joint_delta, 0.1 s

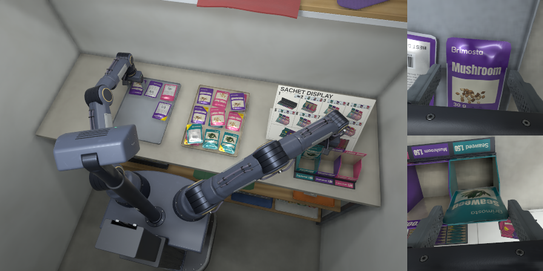R joints 46 31 -1 56 -15 80 -45, 390 -636 179, -3 0 -100, 0 100 0, 79. L joints 12 64 2 41 -23 72 -4, 654 338 34, 0 0 -100, -2 100 0, 83. Torso joints 533. Base. Camera -187 -321 1305, 43 15 -89, 22 -97 -5

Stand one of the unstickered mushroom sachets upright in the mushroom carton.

R505518498528501452505498 L502505499503500489501500 B500500500
